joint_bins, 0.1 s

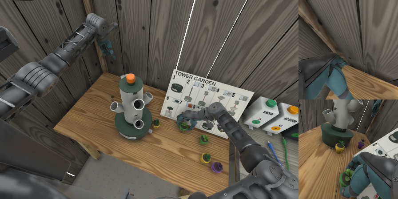R joints 54 62 -77 75 122 -60 -68, 497 -359 44, -22 10 -97, 42 91 0, 49, tips 15 14 124, 23 78 125, 7 78 126, -10 40 66. L joints 74 5 -37 39 26 -87 62, 757 153 258, -11 -33 -94, -73 -62 30, 96, tips 16 17 120, 21 -108 123, 4 -112 123, -12 -112 119. Torso joints 355. Base. Camera 82 -192 779, 60 8 -79, 20 -98 5

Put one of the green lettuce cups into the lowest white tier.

128 128 128 128 128 128 128 108 128 129 128 128 127 128 128 126 128 128 128 128 128 128 128 128 128 128 128 255 128 128 128 128 128 128 128 128 128 128 128 128 128 128 128 128
